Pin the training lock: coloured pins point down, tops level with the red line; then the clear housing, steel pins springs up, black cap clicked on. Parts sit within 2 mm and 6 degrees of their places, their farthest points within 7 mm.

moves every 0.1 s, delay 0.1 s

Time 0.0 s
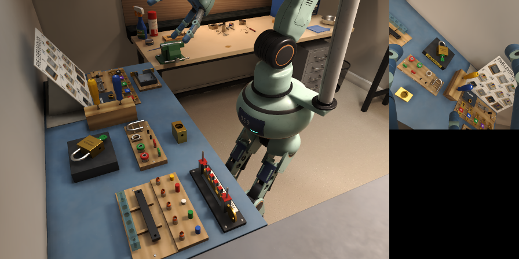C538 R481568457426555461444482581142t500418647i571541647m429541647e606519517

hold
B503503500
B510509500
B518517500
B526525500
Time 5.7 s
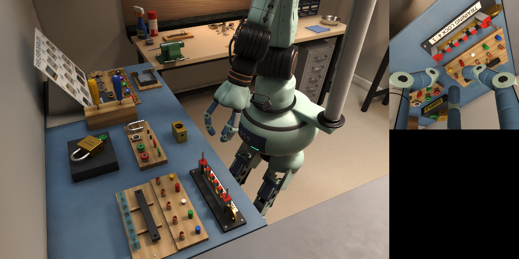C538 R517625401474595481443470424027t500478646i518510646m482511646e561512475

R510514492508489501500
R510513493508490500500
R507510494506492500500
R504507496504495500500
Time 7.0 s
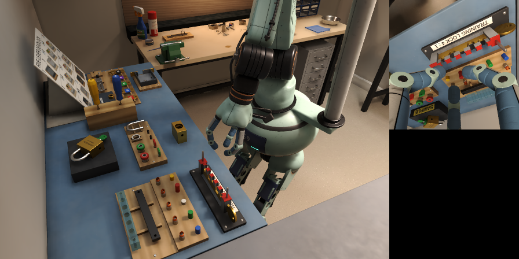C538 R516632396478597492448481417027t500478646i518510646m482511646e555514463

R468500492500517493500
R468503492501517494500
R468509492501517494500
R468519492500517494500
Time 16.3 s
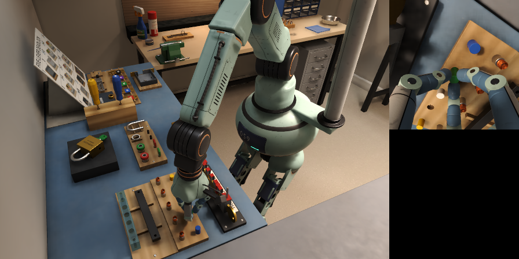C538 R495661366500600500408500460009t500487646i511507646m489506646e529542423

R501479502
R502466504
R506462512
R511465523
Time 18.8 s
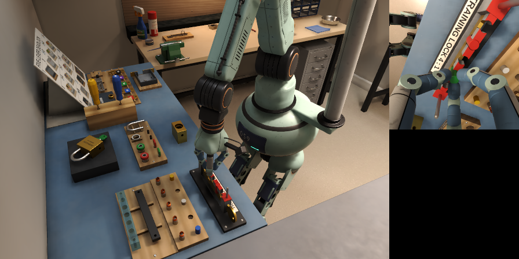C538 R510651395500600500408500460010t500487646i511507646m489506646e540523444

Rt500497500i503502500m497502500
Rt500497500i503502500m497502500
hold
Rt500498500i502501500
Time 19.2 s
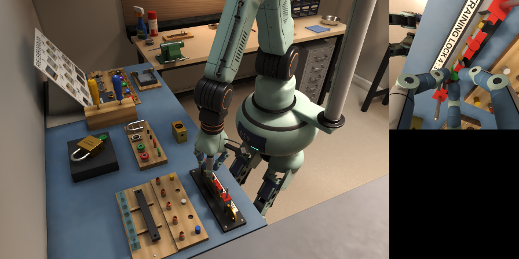C538 R510652395500600500408500460016t500484646i514508646m486508646e540523444

Rt500498500
Rm499500500
hold
hold
R500490500t500496500i504502500m496502500
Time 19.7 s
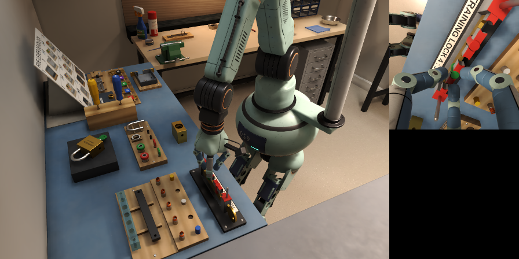C538 R510652395500600500408500460020t500482646i515509646m484509646e540523444

R499481498500501500500
R497475486500503500500
R494475472500505500500
R491484458500507500500
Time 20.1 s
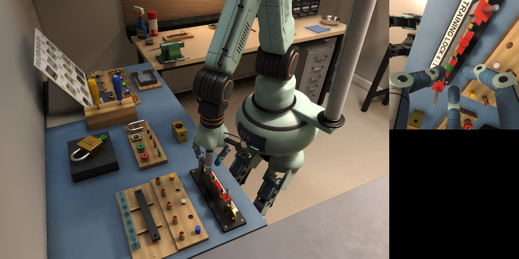C538 R508642389500600500407500464028t500478646i519511646m481511646e542522446

R489496449500508500500
R487508446500509500500
R488517449500509500500
R490527455499508500500
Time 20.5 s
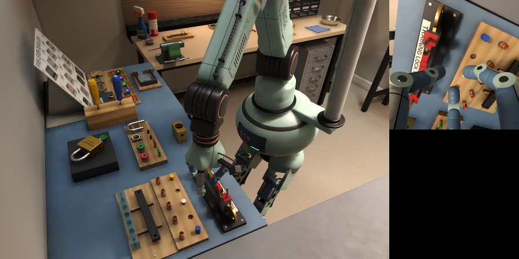C538 R504643370500600501403500475028t500478646i519511646m481511646e538529435

R492534462499506500500
R494531473499504500500
R496523483499503500500
R498511493
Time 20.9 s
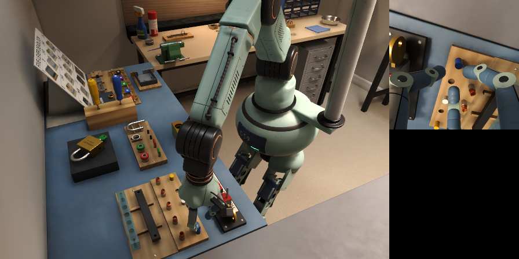C538 R501656355500600501402501483028t500478646i519511646m481511646e532542420

hold
hold
R500500500
hold
R500503500t500501500i499499500m501500500
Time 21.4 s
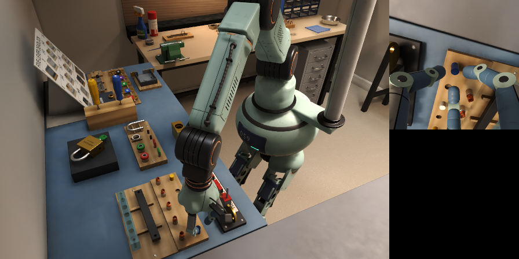C538 R501657354500600500401500484028t500478646i519511646m481511646e532544418

R499508500t500504499i495497498m506497498
R499512500t500501500i499499500m501500500
R499514500t500503499i496497499m504498499
R499511500t500500501i500500501m500500501
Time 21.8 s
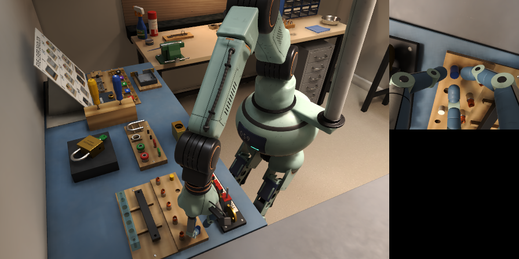C538 R500662354500600500401500483022t500480646i516509646m484509645e531547417

Rt500503499i496498499m504498499
Rt500500501i500500501m500500501
Rt500504499i495497498m504498498
Rt500503501i498499501m502499501
Rt500504501i498499501
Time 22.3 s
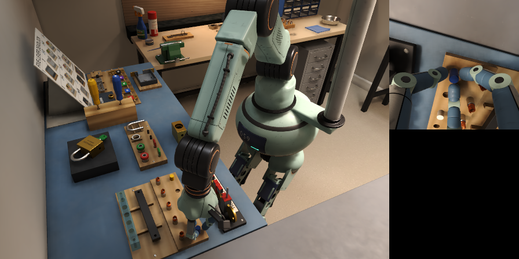C538 R500663354500600500401500483017t500482646i514508646m486508645e530547416

Rt500503501i498499502m501499502
Rt500505500i497498500m503498500
Rt500506500i495497500m504497500
Rt500502499i497498499m502499499
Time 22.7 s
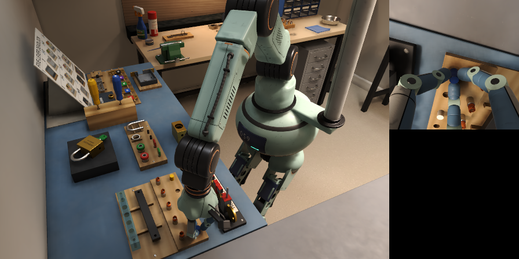C538 R500663354500600500401500483011t500487647i512507647m488507647e530547416

Rt500504497i493496496m506496496
R500500500t500507495i490494493m509495494
R500492500t500507496i491495494m509495495
R501481501
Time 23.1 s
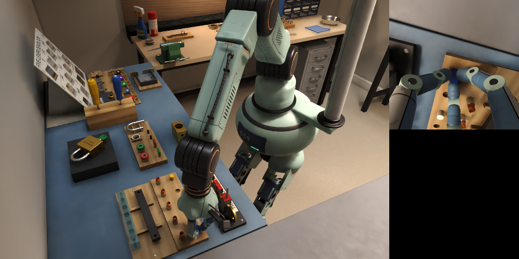C538 R500663354500600500401500483009t500488646i511506646m488506646e531546417

R504466504i492495496m508496496
R508458510
R516461522
R524471533
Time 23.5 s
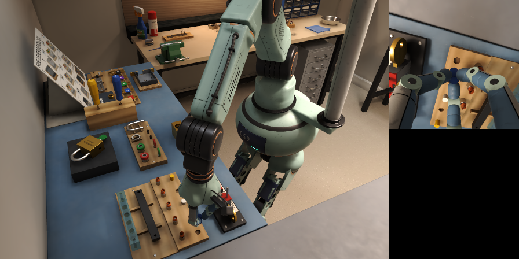C538 R503648357500600499401500483009t500488646i511506647m489506646e535536425

R529485539
R530495540
R524499532
R516500521
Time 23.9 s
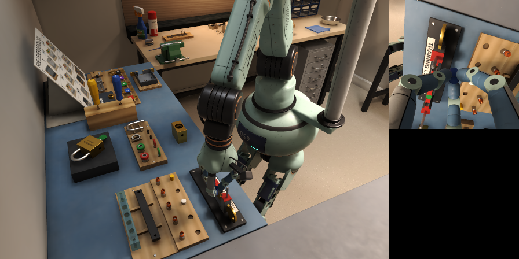C538 R513642372500600499401500483009t500488646i511506647m489506646e541527436

R508500510
R502500503
hold
hold
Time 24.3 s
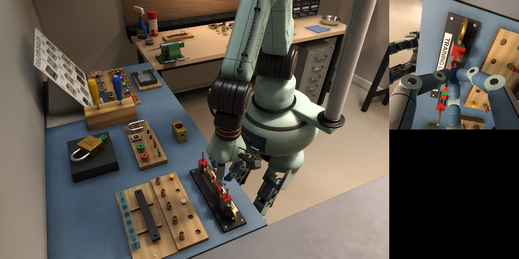C538 R517642377500600500401500483009t500488646i511506647m489506646e544524440

R499509500
R499517500
R499518499
R500514500
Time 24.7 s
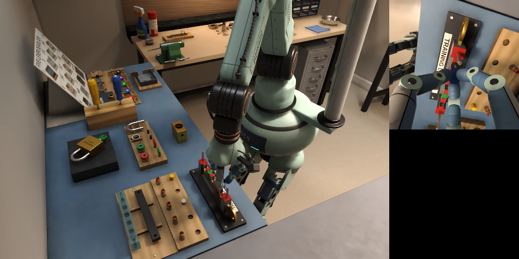C538 R517645377500600500401500483009t500488646i511506647m489506646e543525438

R500513500
R500512500t500505498i493496497m506497497
R500507500t500502499i498499499m502499499
Rt500499500i501501500m499501500
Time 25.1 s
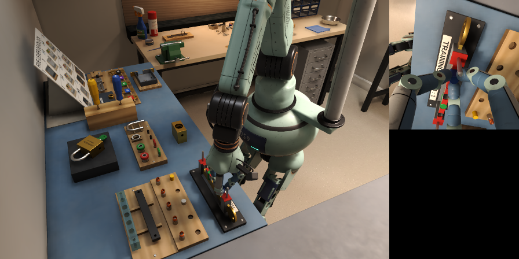C538 R517652377500600500401500483010t500487646i511506647m488507646e541528435

Rt500497500i503502500m497502500
R500500500t500496500i504502500m496502500
hold
Rt500497500m498501500
